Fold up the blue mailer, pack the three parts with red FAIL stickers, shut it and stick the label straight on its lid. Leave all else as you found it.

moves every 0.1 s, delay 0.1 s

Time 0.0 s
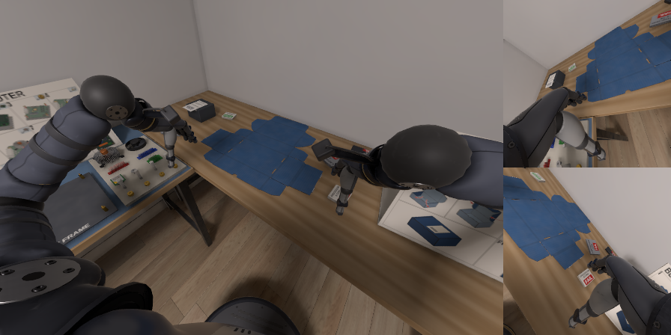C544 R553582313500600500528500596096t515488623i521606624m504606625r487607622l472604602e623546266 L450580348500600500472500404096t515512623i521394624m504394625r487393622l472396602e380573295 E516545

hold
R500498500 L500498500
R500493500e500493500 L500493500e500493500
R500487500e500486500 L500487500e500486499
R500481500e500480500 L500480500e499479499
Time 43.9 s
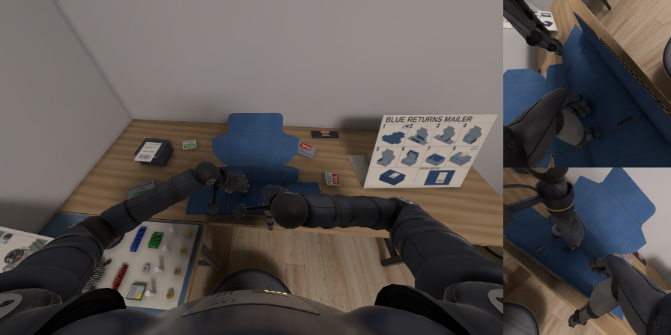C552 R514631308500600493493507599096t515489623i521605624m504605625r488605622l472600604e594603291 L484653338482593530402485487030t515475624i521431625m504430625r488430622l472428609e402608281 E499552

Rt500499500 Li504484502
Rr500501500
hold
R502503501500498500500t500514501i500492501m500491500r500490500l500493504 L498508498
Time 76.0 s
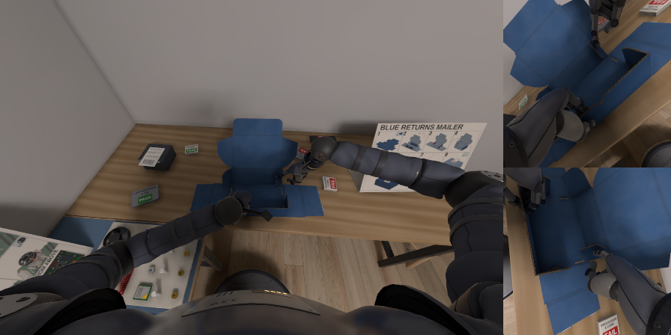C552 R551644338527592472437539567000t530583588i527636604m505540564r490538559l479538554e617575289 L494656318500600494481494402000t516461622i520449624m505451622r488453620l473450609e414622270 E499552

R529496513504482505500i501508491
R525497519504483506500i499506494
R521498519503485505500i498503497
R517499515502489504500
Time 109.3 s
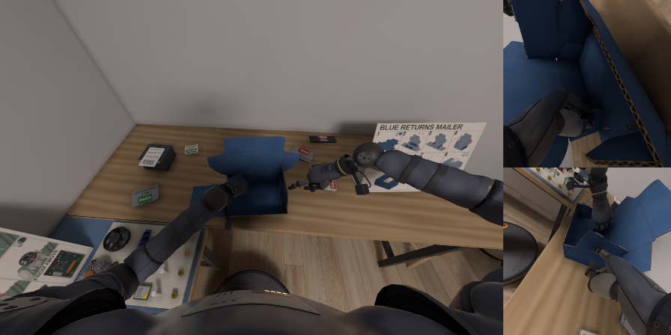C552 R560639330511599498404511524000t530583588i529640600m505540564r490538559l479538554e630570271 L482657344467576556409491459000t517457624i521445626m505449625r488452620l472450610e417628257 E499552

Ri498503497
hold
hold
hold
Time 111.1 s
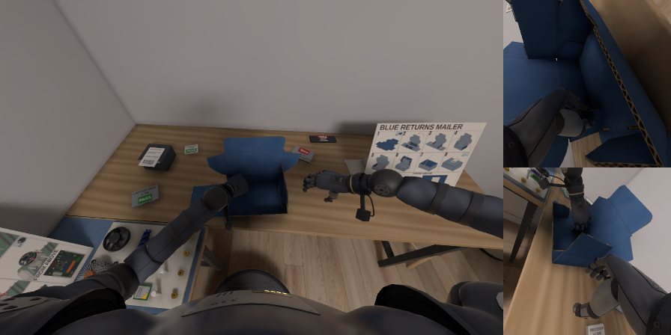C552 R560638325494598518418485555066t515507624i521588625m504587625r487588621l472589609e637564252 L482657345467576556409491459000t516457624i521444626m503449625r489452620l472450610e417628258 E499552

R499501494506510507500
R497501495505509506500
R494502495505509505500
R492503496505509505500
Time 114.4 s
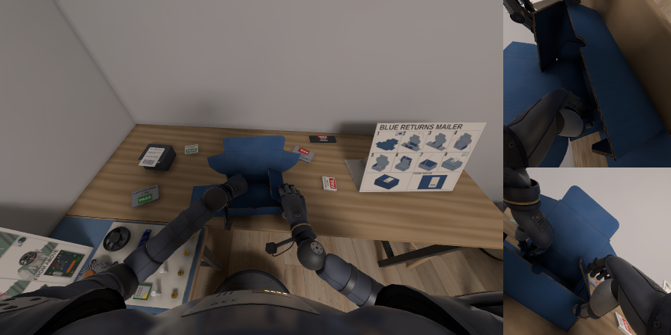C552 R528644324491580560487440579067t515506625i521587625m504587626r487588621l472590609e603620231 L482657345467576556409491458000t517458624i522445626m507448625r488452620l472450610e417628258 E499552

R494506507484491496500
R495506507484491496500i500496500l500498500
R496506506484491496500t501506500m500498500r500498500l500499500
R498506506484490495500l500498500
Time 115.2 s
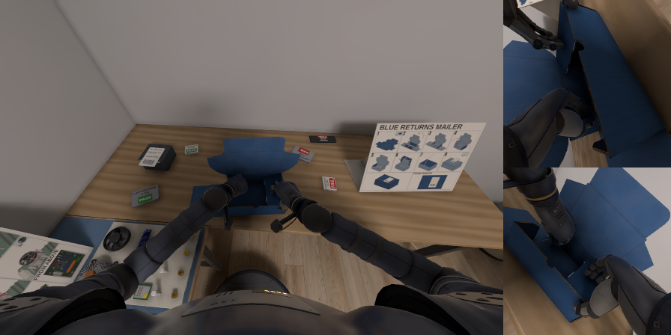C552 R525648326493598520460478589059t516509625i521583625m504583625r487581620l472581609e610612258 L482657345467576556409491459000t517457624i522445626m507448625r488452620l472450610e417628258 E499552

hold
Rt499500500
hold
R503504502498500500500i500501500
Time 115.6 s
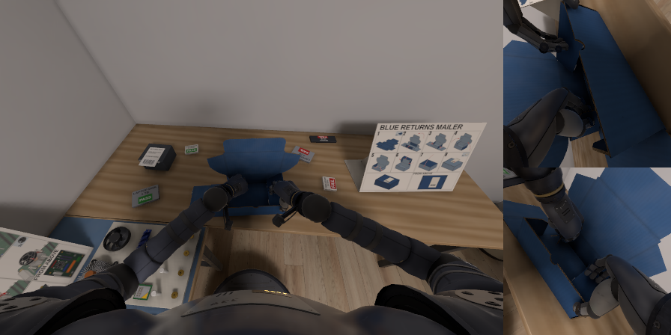C552 R525649325494599514456485588059t516509625i521583625m504583625r487580621l472580609e611611260 L482657345467576556409491459000t517457624i522445626m507448625r488452620l472450610e417628258 E499552

R505505501496494499500
R507506499493487497500
R509506498493483496500r500498500
R510505497494482497500
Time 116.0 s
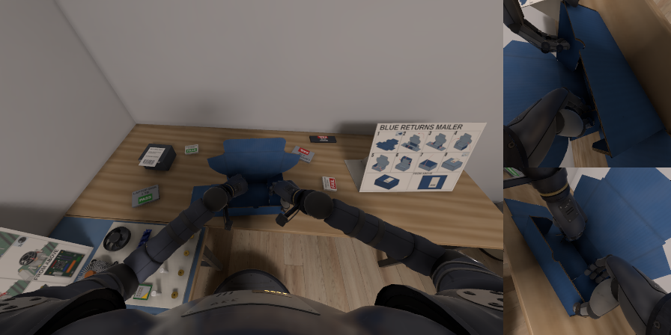C552 R526649324495600509445490583059t516509625i521583625m504583625r487580622l472580609e614606263 L482657345467576556409491459000t517457624i522445626m507448625r488452620l472450610e417628258 E499552

R510504497495481497500
R509503499496481497500
R509504503497481497500r500499500
R508504505497481498500
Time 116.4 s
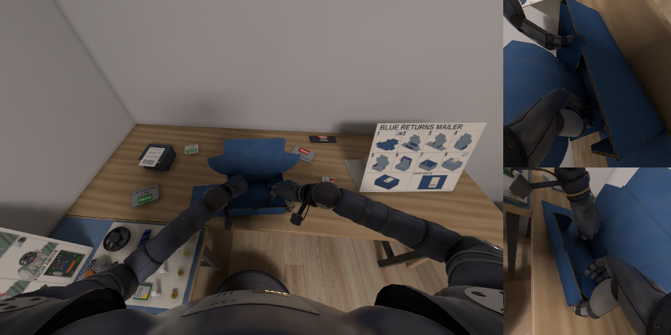C552 R529650323498600503424497565059t516509625i521583625m504583625r487581621l472580609e619598268 L482657345467576556409491459000t517457624i522445626m507448625r488452620l472450610e417628257 E499552

R508505507497481498500t499499500i500503500m500503500r500506500l501506501
R507506509498481499500t499497500i500504500m500505500r500508500l501508501
R506507510499481499500r500508500
R505507510499481500500r500505500l500504499
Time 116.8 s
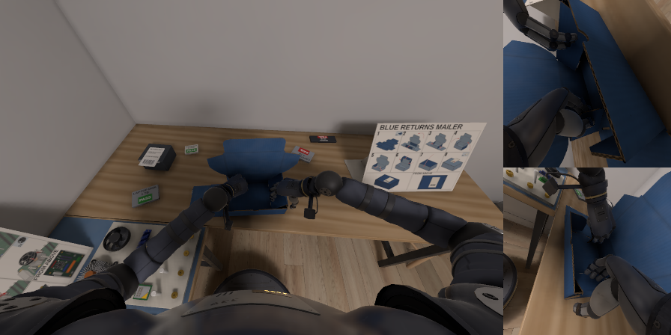C552 R531652326500600501407500537065t515507625i521587625m504587625r488589621l473588610e619593273 L482657345467576556409491458000t517458624i522445626m507448625r488452620l472450610e417628257 E499552

R504507510499481500500r500502500
R504507512499481500500r500499500
R503507513500481500500r500497500
R503507514500481500500
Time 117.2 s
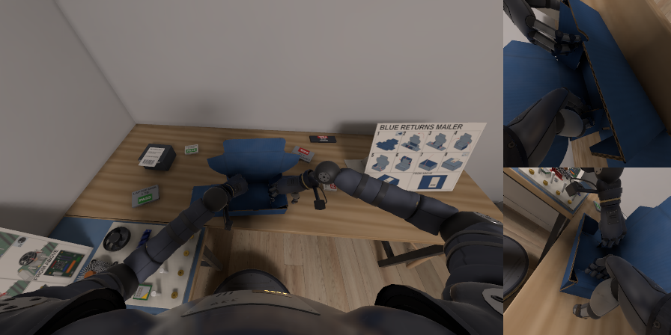C552 R533654329500600500401500513067t515506625i521587625m504589625r488590621l473589609e615593279 L482657345467576556409491458000t517457624i522445626m507448625r488452620l472450610e417628257 E499552

R503507514500481499500m500498500
R502507514500481499500
R502505510500487500500
hold
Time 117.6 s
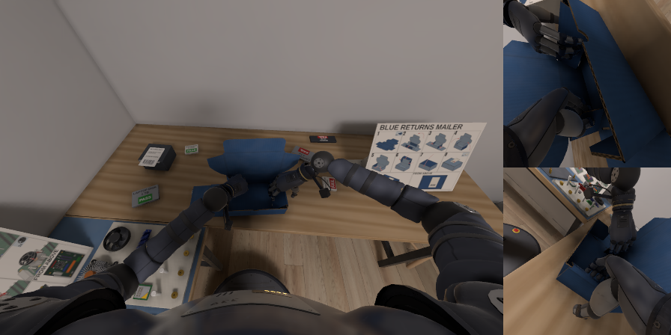C552 R533656334499600500401499484068t515506625i521590625m504588625r488588621l473589609e610594285 L482657345467576556409491459000t517457624i522445626m507448625r488452620l472450610e417628257 E499552

R502502503i500497500m500498500
Ri499496500
Rt501502499i500501500m499500500r500495500l498504498
Rt503518500r499487501l495498501
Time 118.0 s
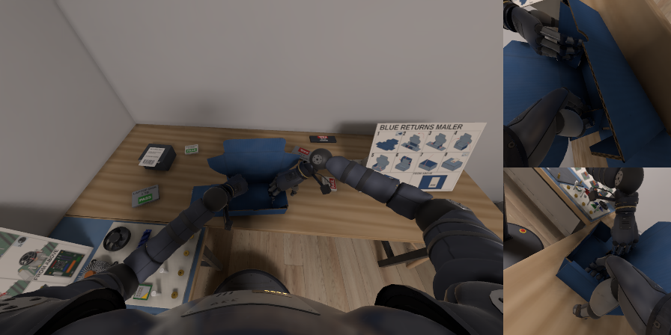C552 R533656334499600500401499483068t515507624i521591625m504589625r488585621l472589609e609594285 L482657345467576556409491459000t517457624i522445626m507448625r488452620l472450610e417628257 E499552

Rt502524501r496491503l497487503
Rt504531497i500497500m500497500r500499500l497487503
Rt504530494i500485501m500488501r501486499l498488502
Rt504529491i502492502m499492503r501486499l499492501
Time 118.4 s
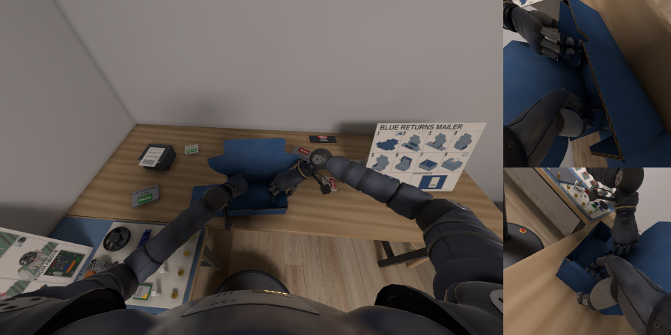C552 R534657335499600501401500483033t519537623i522586626m503585626r487579623l468575613e609594285 L482657345467576556409491459000t517457624i522445626m507448625r488452620l472450610e417628257 E499552

Rt504528489i502483499m499486499
R501502501t503530487i503483499m499484497
Rt502530487i503483499
Rt501530486l500501500
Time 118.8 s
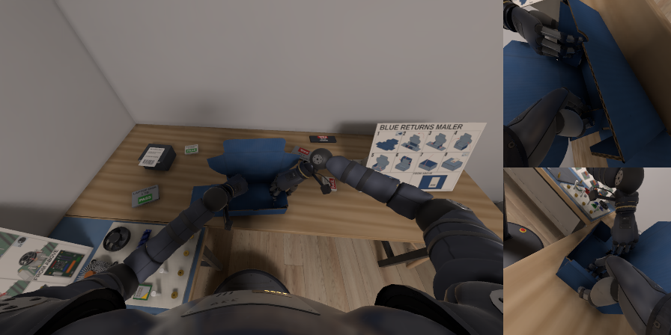C552 R534656335499600501401499483028t519539624i526584626m502581627r486577624l468572613e609594285 L482657345467576556409491458000t517457624i522445626m507448625r488452620l472450610e417628257 E499552

Rt499531486m501487497
Ri499485499
Rl499501500
Rt497519492i497493499m502497499r502497498l501505499
Rt499525488i495485499m502488500r502486498l499502500
Rm502487499
Rt499524488l498502500
Ri498488499r501488498l499501500
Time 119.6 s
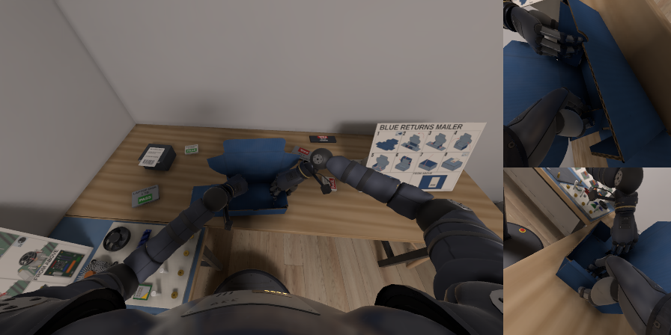C552 R534656335499600501401499483028t519538624i522582627m503580628r486576624l467574613e609594285 L482657345467576556409491458000t517457624i522445626m507448625r488452620l472450610e417628257 E499552

Rm501489498r501489498
Rr501490498l500499500
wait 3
Rt498517494i500490499l502506499
Rt499524490i500486499m502486498r501486498l501497500
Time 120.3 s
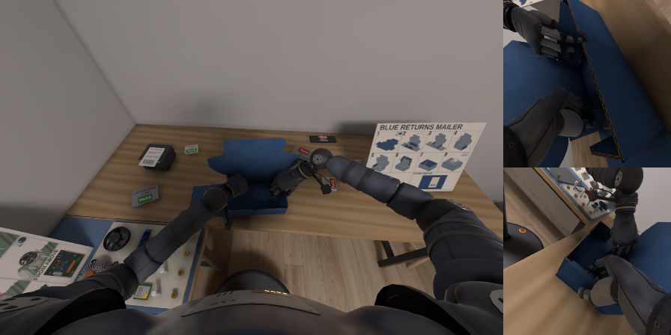C552 R533656335499600501401499483028t518538624i521582626m502580628r486575624l467575613e609594285 L482657345467576556409491459000t517457624i522445626m507448625r488452620l472450610e417628258 E499552

hold
Rr501487498l501493500
Rm501488498r501488498l501496500
Rt499525489l502496499
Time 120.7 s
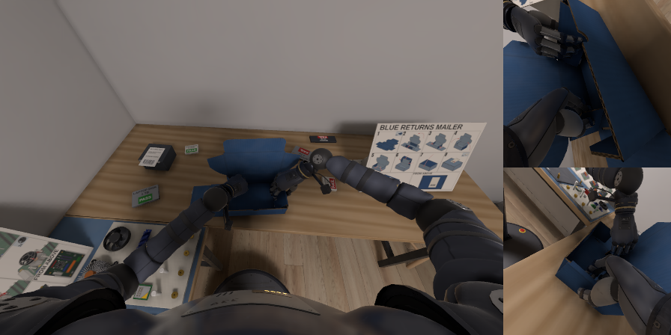C552 R533656335499600501401499483027t518537625i522580627m503578628r486574624l469568612e609594285 L482657345467576556409491459000t517457624i522445626m507448625r488452620l472450610e417628258 E499552

Rl502496499
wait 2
Rt499523490i499486499m501487497r502486497l502495499
Rt499525489m501486497
Rl502494498
Rl502494498
Rl502494498
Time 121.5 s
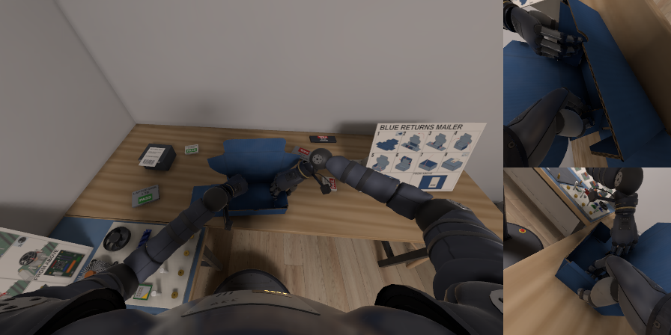C552 R533656335499600501402499483027t518536625i522579627m502577628r486572624l471562610e609594285 L482657345467576556409491459000t517457624i522445626m507448625r488452620l472450610e417628258 E499552

Rl503492498
Rm502488498l503491497
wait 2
Rt499514495i500494499m501494499r501494499l501500500
Rt500501500i500501500m499500500r500501500l500501500
Rt500499500i500502500m500502500r500502500l500502500
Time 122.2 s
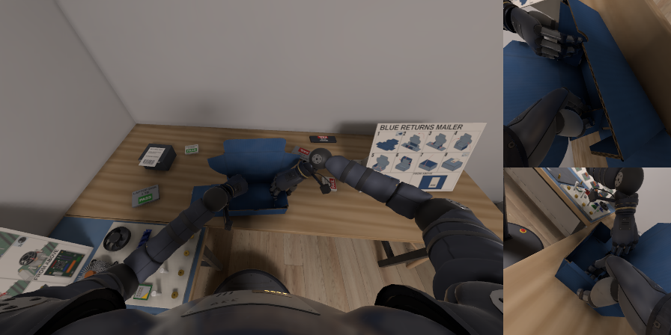C552 R533656335499600501402499483030t519534625i522580627m502578628r486573625l471562610e609594286 L482657345467576556409491459000t517457624i522445626m507448625r488452620l472450610e417628258 E499552

R503504501500503498500t499498500i500503500m500503500r500503500l500503500
R502502498500508496500t499496499i500503499m500503499r500503499l500503500
R501499494499514494500t499487499i499504499m500505498r501505498l500508500
R500499489499517494500t498479500i499510498m501511497r501509498l500518500
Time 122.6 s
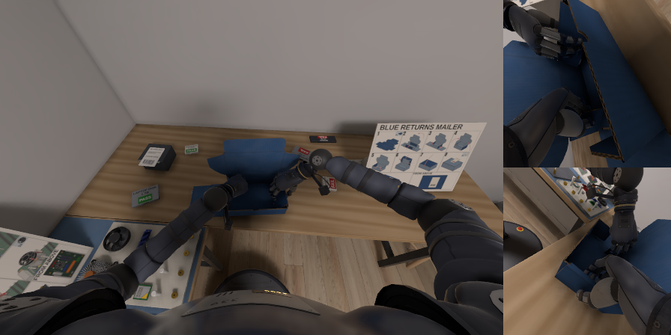C552 R533655333505600500400505496043t518526625i522585626m502584627r486580623l470570610e611593284 L482657344467576556409491459000t517457624i522445626m507448625r488452620l472450610e417628257 E499552

R499499487500517494500t498477500i499511499m502515497r501514497l502526497
R497499486500517495500t498484500i500505499m502511498r502511497l502521497
R496499487499518496500i500497500m501501499r502507497l502506499
R495499488499518497500m500494500l501497501
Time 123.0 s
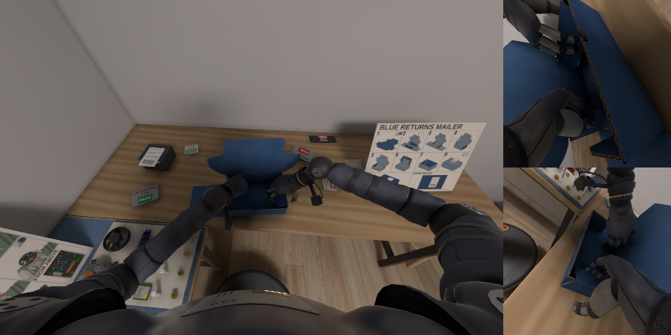C552 R532655327511599498402511518071t516507625i521591625m504595625r488593620l472593608e614593281 L482657345467576556409491458000t517457624i522445626m507448625r488452620l472450610e417628257 E499552

R494499489499518498500t499499500m500492501r500499500l500497501
R494499490499517498500i500498500m500493501r499497501e501502496
R494500491499517498500m500494501r499495502l500501500
R493500493499518498500m500495500
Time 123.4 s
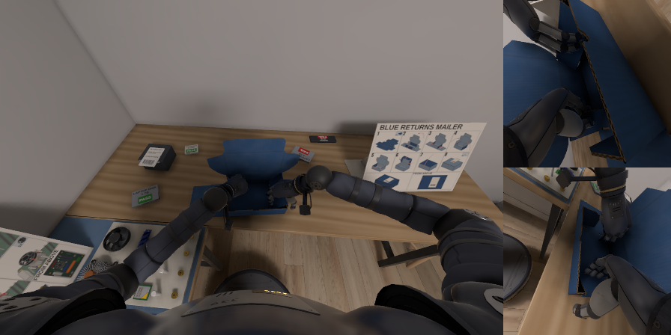C552 R530654322513599494411514542067t515506625i521588625m504589626r488591621l472590609e615594278 L482657345467576556409491458000t517457624i522445626m507448625r488452620l472450610e417628257 E499552

R493500494498518498500l500500501
R493500495498517498500m500499499
R493500498498517498500m500502500r500497500
R492501500498518498500
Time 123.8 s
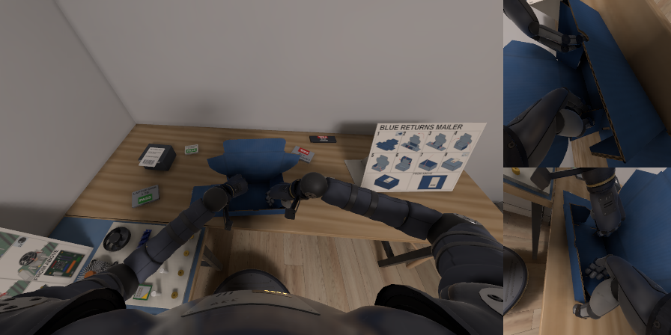C552 R527654320514598489425518563065t515506625i521587625m504586625r488590621l473588610e612599278 L482657345467576556409491458000t517457624i522445626m507448625r488452620l472450610e417628257 E499552

R492501502499518498500r500496500
R491500505499517499500
R492500508498516499500r499497501
R495501510498510499500
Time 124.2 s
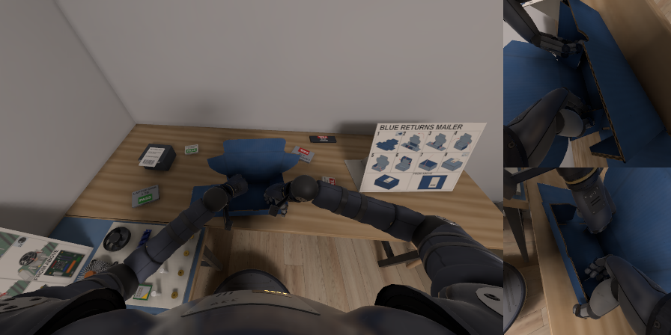C552 R523653321512598483443520580066t515506625i521587625m504587626r488586621l473588610e606604279 L482657345467576556409491458000t517457624i522445626m507448625r488452620l472450610e417628257 E499552

R498501510
R500501511500501500500r499501500
R500501511
R502504508499501499500
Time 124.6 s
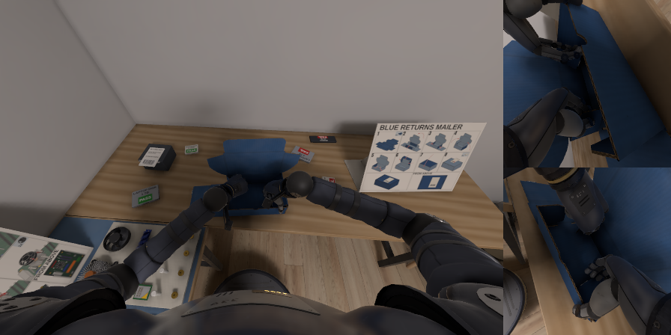C552 R522653325512598483447521582067t515505625i521587625m504587626r487586622l473588610e604604281 L482657345467576556409491458000t517457624i522445626m507448625r488452620l472450610e417628257 E499552

R504506505497502498500r500501500
R505508503497502498500r500502500
R504508502497502498500t499502499l499502499
R503506502l499503499
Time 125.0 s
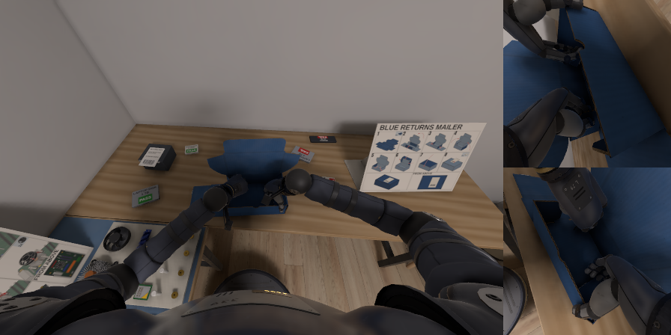C552 R524655326514597479449525583067t516505624i521587625m504587626r487588622l474588609e603604282 L482657345467576556409491459000t517457624i522445626m507448625r488452620l472450610e417628258 E499552

Rl498503499
hold
Rt498502500l497503499
Rl497503499
R503503502499501500500t498502501
R504503502499502500500t498502501l496504499
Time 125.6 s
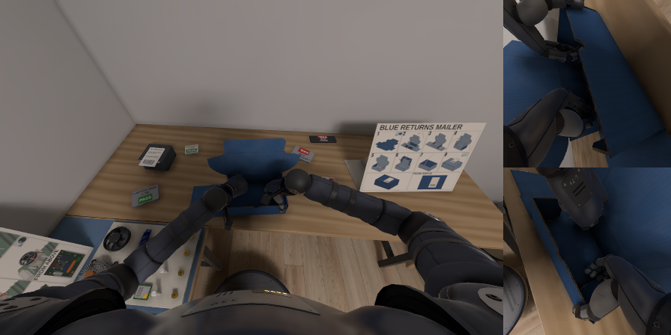C552 R524656326514597478450526583067t516506624i521587625m504587626r487588622l474590609e603604282 L482657345467576556409491459000t517457624i522445626m507448625r488452620l472450610e417628258 E499552

R505503502499503501500
R505503502t498503500l496503499
Rl496500500
R502502503500501500500l496499500
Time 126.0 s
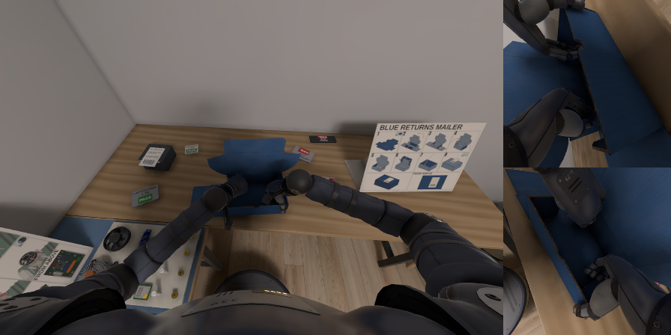C552 R525656326513597478452526584065t515507624i521587625m504587626r487588622l473592608e604604281 L482657345467576556409491459000t517457624i522445626m507448625r488452620l472450610e417628257 E499552

Rt499501500
R502502502l495501499
Rt499501500
R502502502499501500500l495502499
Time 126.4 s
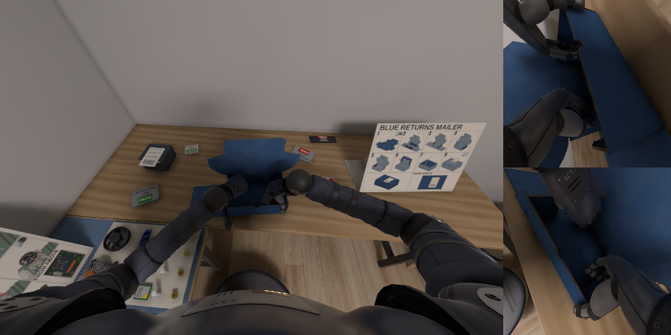C552 R525656326513597478452525584066t514507624i521587625m504587626r487588622l473591609e604604281 L482657345467576556409491459000t517457624i522445626m507448625r488452620l472450610e417628257 E499552

R504503502499504500500t499501500l495502499
R505503502499506500500l495503498
Rl495503498
R504502502500501500500t500501501l495503498
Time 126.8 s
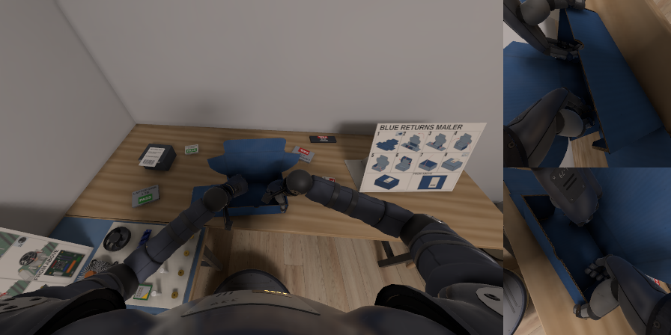C552 R526656326512597477456526586066t514507624i521587625m504587626r487588622l473592608e604605281 L482657345467576556409491459000t517457624i522445626m507448625r488452620l472450610e417628257 E499552

R507503500501494501500l495503498
R510503497502487502500l494503498
R512503497503483503500t500501500l494503498
R513503499503482503500i500498501m500499500l498495501
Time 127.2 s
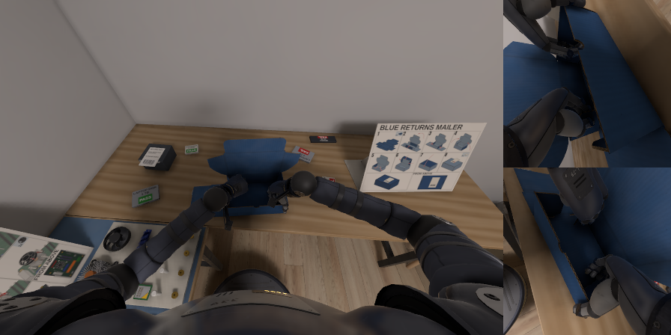C552 R528657325514598483441522578065t515507625i521587625m504587626r487588622l472594607e608602278 L482657345467576556409491459000t517457624i522445626m507448625r488452620l472450610e417628257 E499552

R513502500503482503500t501506499i500495500m500498499l500496501e519484495
R513502502503482504500t500512499i499491500m500496499r500493500
R513503503503482504500t500510500i500494500
R512503504502482505500t500505500i500499500m500498500
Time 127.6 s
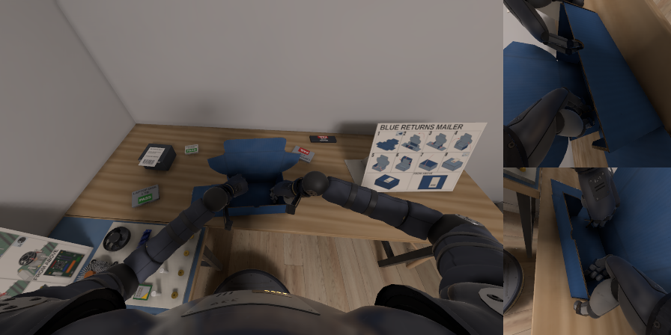C552 R532657325513599491421515559051t515516624i521580626m504584625r487584622l475590609e615596277 L482657344467576556409491459000t517457624i522445626m507448625r488452620l472450610e417628257 E499552

R512502506502482505500t500493500i500505500m500501501r500501500l498494501
R513502507502482504500t499489500i500508500m500504501r500505499l497501500
R512501508501482504500i500506500l496504499
R511501508501482504500
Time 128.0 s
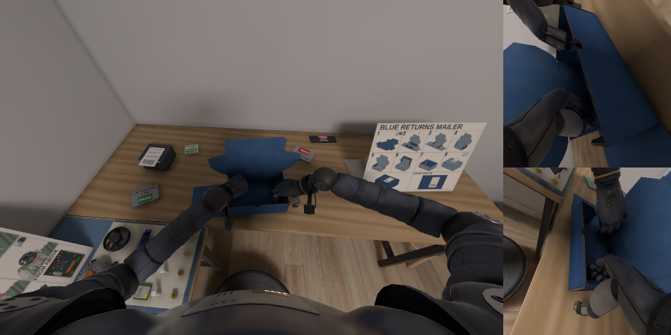C552 R536657327509600497407509535064t515508625i521587626m504586626r488588621l474590609e618591277 L482657344467576556409491459000t517457624i523445626m507448625r488451620l472450610e417628257 E499552

R510500510501482504500r500501500l496501499
R508501510500481503500
R506500512500481503500r500498501l498498500
R505500514500481503500l501499501
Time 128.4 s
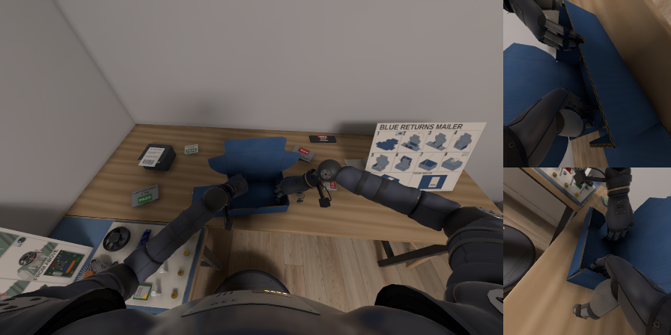C552 R539657331505600500400505508067t515506625i521587626m504589626r488590621l470590608e617590279 L482657344467576556409491459000t517457624i523445626m507448625r488451620l472450610e417628257 E499552

R504500515500481504500r500497500
R504500514500482503500r499498500
R502501509500489502500m499498499
Ri500497500m499497499l501500500
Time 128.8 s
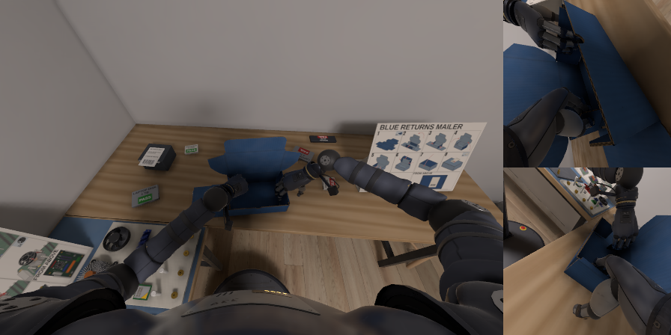C552 R540657335500600501401500484068t515506625i521589625m504588625r487587622l472589609e613591284 L482657344467576556409491459000t517457624i523445626m507448625r488451620l472450610e417628257 E499552

hold
Rr501500500
Rt500503500i500499500m500499500r501496500l500497500
Rt500511500i499500500m501500500r500488500l500489500
Rr500488500l500489500
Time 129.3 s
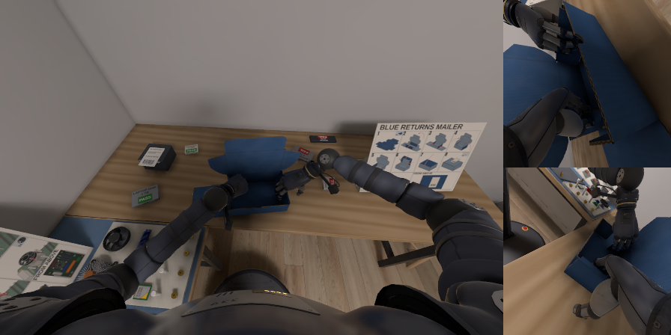C552 R540657335500600501401500484064t515509625i521589625m504588625r488585622l473585610e613591284 L482657344467576556409491459000t517457624i523445626m507448625r488451620l472450610e417628257 E499552

Rt500510500r500501500l500490500
Rt500510500l499494500
Rt500510500i501500500l500502500
Rt500510500
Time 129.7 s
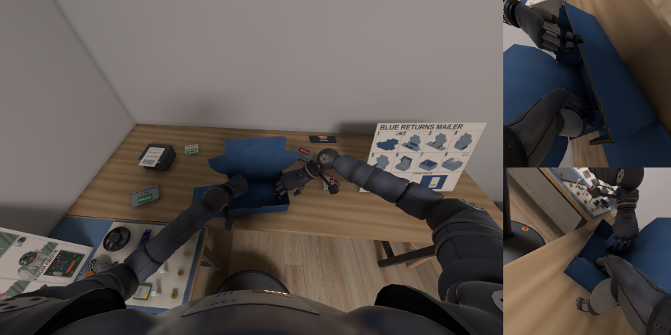C552 R540657335500600501401500484050t515524625i521589625m504588625r488586622l473580609e612591284 L482657344467576556409491459000t517457624i523445626m507448625r488451620l472450610e417628257 E499552

Rt500510499
R501501501499500500500t500508500l500502500
Rt501506498i500494500m500497500r500499500l500504500
Rt502516493i499486500m500493500r500497500
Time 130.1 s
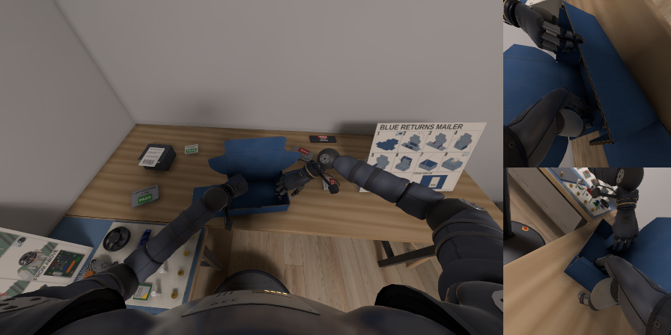C552 R540657335500600500401500484040t515534624i521589625m504588625r488586622l473584609e612591284 L482657344467576556409491459000t517457624i523445626m507448625r488451620l472450610e417628257 E499552

Rt504528486i499479499m500489499r500495500
Rt504527486i499478498m500489498r500495499l500498500
Rt502519490i500478496m500489498r500494499
Rt501509497i500480496m500490499r500494499
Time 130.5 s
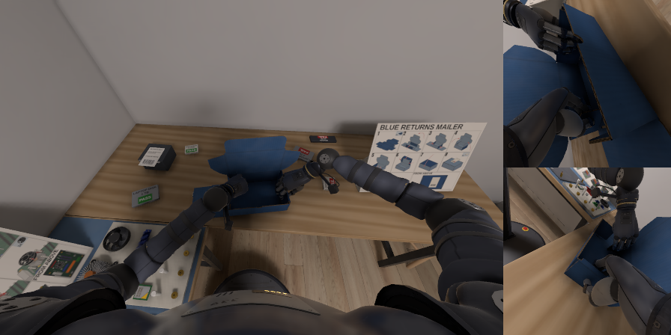C552 R540657335500600500401500484007t518556613i520578625m504578624r488580621l473583609e612591284 L482657344467576556409491459000t517457624i523445626m507448625r488451620l472450610e417628257 E499552

Rt501509497m500491499r500495500l499498500
Rt501510496i500481496m500491499r500495500
Rt501512494i500481496m500491498r500496500l500498500
Ri500480496m500491498r500496500l500498500
